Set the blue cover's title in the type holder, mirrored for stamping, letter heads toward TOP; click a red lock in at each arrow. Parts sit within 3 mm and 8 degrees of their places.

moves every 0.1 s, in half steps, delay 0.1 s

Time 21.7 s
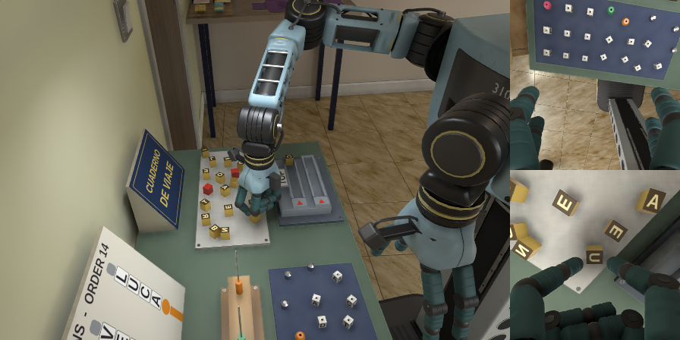C539 R500645396500600500570500571023t519480631i519520631m481481581r481512605e526565463 L549602317500600500478500597112t519566631i519434631m481434631r481566631e608555269

hold
R502510501
R502520501
R502526501500502500500
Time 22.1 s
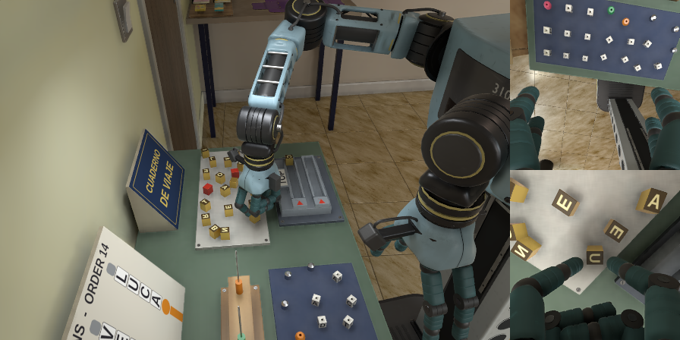C539 R500646396500600500570500571023t519480631i519520631m481481581r481512605e526565463 L549602317500600500478500597112t519566631i519434631m481434631r481566631e608555269

R501524502
R501516502
hold
hold
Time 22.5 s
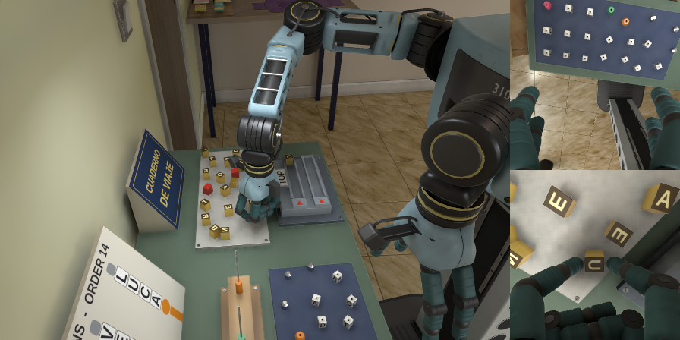C539 R499650396500600500571500571023t519480631i519520631m481481581r481512605e526567462 L549602317500600500478500597112t519566631i519434631m481434631r481566631e608555269

hold
Rt500504500i500495499
hold
Ri500496500
Rt500502500
Rt500503500i500496500
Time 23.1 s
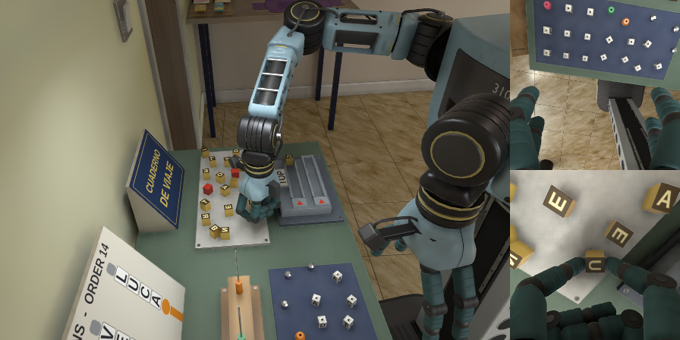C539 R500650396500600500571500571016t519484632i519516632m481481581r481512605e526567462 L549602317500600500478500597112t519566631i519434631m481434631r481566631e608555269

Rt500504500i500495500
Rt500505500i500494499
Rt500505499i500493498
Rt500505498i500492497
Rt500505497i500492496
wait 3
R503488503500498500500
R506474508500490500500
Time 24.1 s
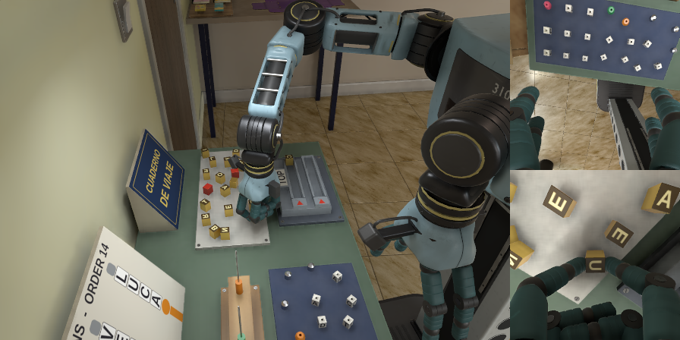C539 R500650396500600500571500571015t519485631i519516631m481481581r481512605e526567463 L549602317500600500478500597112t519566631i519434631m481434631r481566631e608555269

R517456526500464500500
R529444550500434500500
R540442577500402500500e531468586
R547450593500380500500e541474600
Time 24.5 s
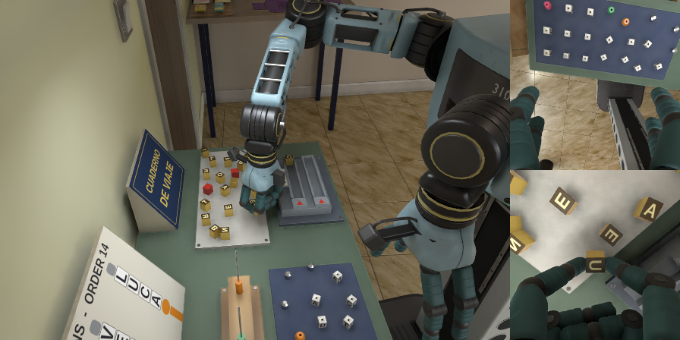C539 R502642401500600500551500586015t519485631i519516631m481481581r481512605e529563472 L549602317500600500478500597112t519566631i519434631m481434631r481566631e608555269

R549468602500368500500e549486602
R546484604501364498500
R541494602501364498500
R537498601502364499500
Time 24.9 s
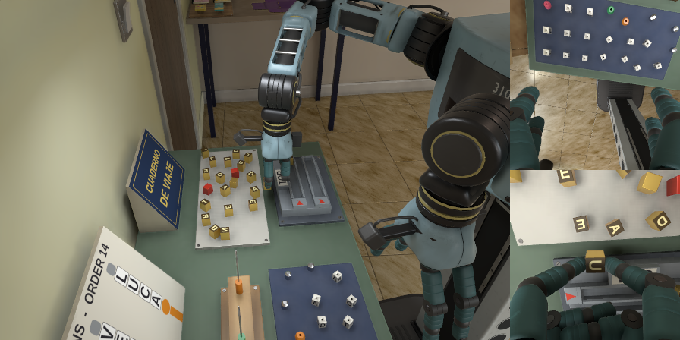C539 R510637418499600499476501597015t519485631i519516631m481481581r481512605e538562490 L549602317500600500478500597112t519566631i519434631m481434631r481566631e608555269

R531500597502364499500
R530500597502366499500
R527502592502366499500
R525502585501374498500
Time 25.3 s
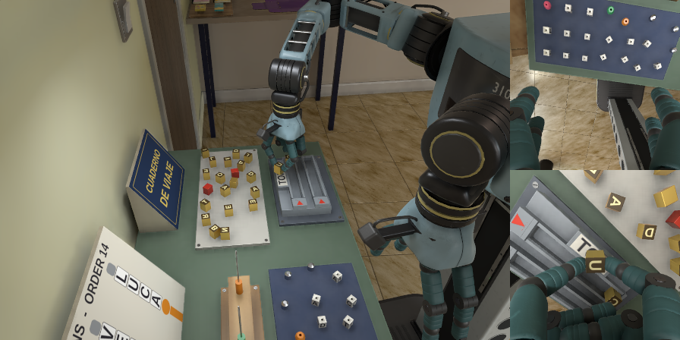C539 R515637435500600499413500550015t519485631i519516631m481481581r481512605e551566504 L549602317500600500478500597112t519566631i519434631m481434631r481566631e608555269

R518504564501400498500
R513504541500432500500
R506504521502464501500
R504502507502484501500
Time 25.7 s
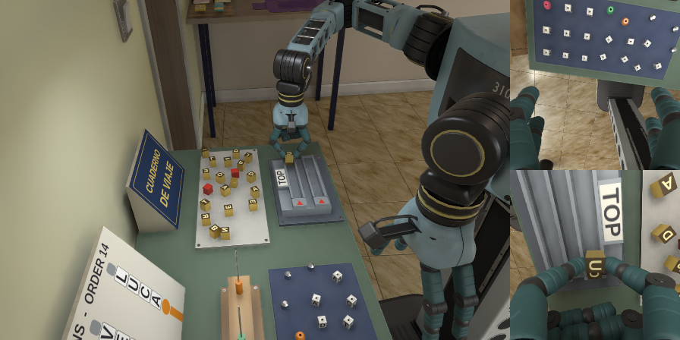C539 R518637445500600499400500495015t519485631i519516631m481481581r481512605e559569509 L549601318500600500478500597112t519566631i519434631m481434631r481566631e608555269

hold
R502498501
hold
R502500501
R502506501
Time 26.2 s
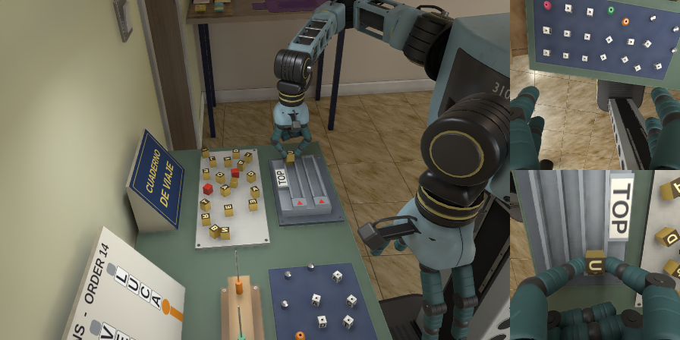C539 R518638446500600500400500491015t519485631i519516631m481481581r481512605e559569509 L549602317500600500478500597112t519566631i519434631m481434631r481566631e608555269

R502514501e497494497
R501520502
R503524505
R503524503
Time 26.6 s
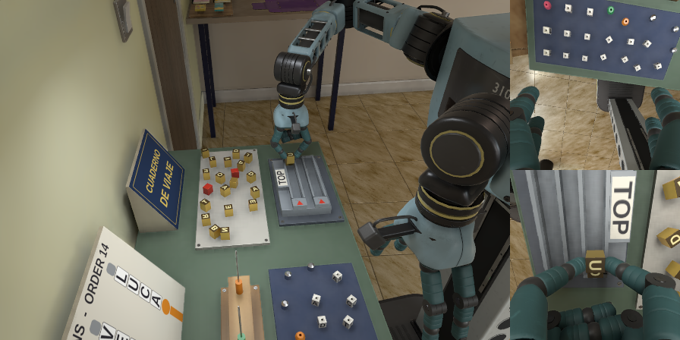C539 R518640446500600500400500491015t519485631i519516631m481481581r481512605e558568509 L549602317500600500478500597112t519566631i519434631m481434631r481566631e608555269

R503522503
R502514501
hold
hold
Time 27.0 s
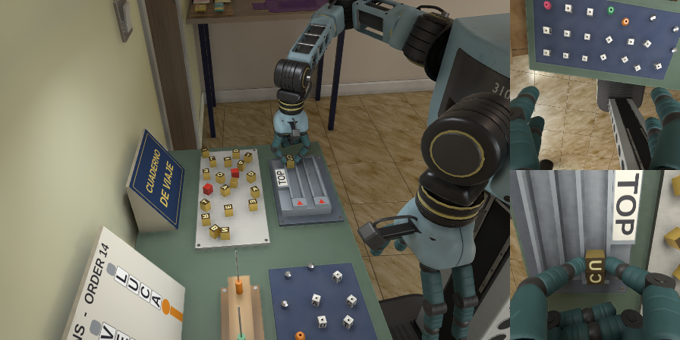C539 R518644446500600500400500491015t519485631i519516631m481481581r481512605e558569509 L549602317500600500478500597112t519566631i519434631m481434631r481566631e608555269

hold
Rt500495500i500504500
Rt500491500i500506500
Rt500488499i500508499
Rt500495500i500504500
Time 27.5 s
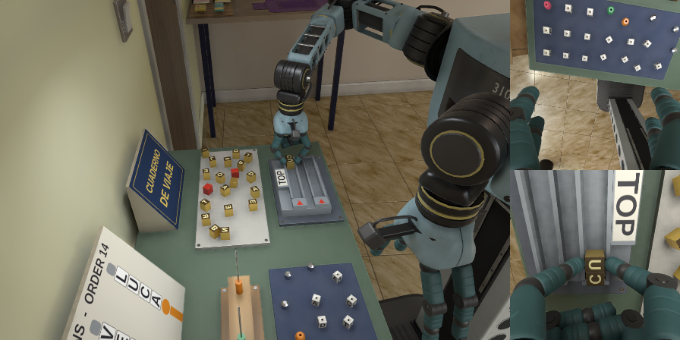C539 R518644446500600500400500491025t519479631i519520631m481481581r481512605e558569509 L549602317500600500478500597112t519566631i519434631m481434631r481566631e608555269

Rt500502500i500499500
Rt500505500
Rt500504500
hold
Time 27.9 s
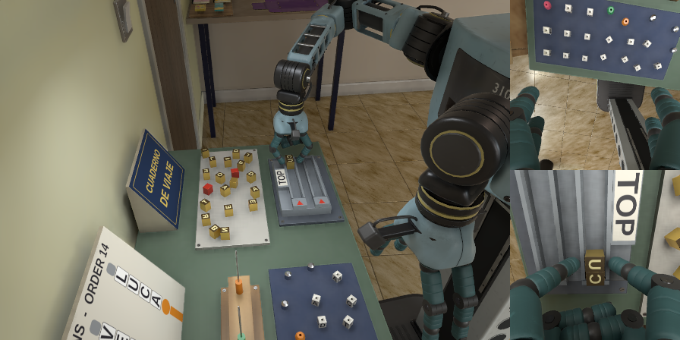C539 R518644446500600500400500491026t519478630i519521631m481481581r481512605e558569509 L549602317500600500478500597112t519566631i519434631m481434631r481566631e608555269

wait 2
R502492501
R502484501
R502478501
R501478498500504500500
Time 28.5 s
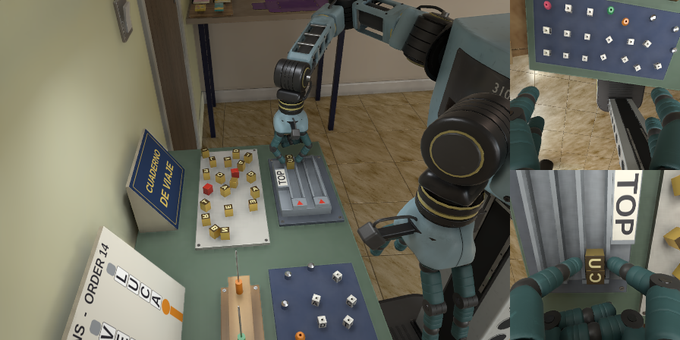C539 R518642446500600500400500491024t519480630i519520631m481481581r481512605e558569509 L549602317500600500478500597112t519566631i519434631m481434631r481566631e608555269

R490484484500522500500
R476490468500546500500
R456496443500582500500
R442500422500610500500e415474429
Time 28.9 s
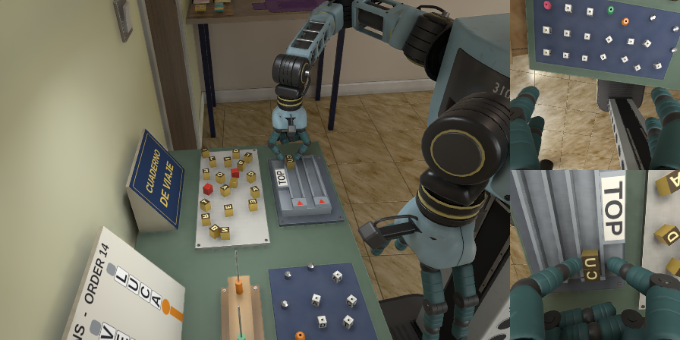C539 R516640443500600500400500508024t519480630i519520631m481481581r481512605e553567505 L549601318500600500478500597112t519566631i519434631m481434631r481566631e608555269

R432508407500628500500e407476412
R431516404499628502500e412486403
R444524421499604502500e434498420
R462524445499570504500
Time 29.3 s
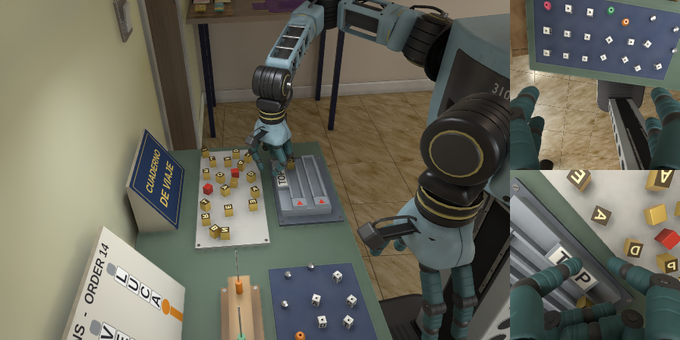C539 R504642428501600501431500573024t519480630i519520631m481481581r481512605e538564490 L549602317500600500478500597112t519566631i519434631m481434631r481566631e608555269

R481516471499538504500
R495508490
hold
hold
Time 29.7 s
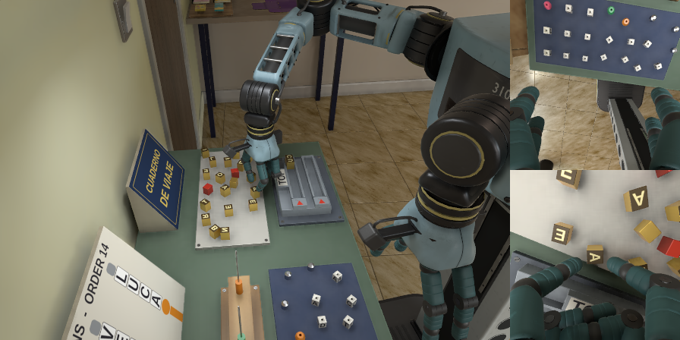C539 R500645422500600500451500587024t519480630i519520631m481481581r481512605e535564486 L549602317500600500478500597112t519566631i519434631m481434631r481566631e608555269

hold
R501510502498498499500
R501520502
R503528503500498500500
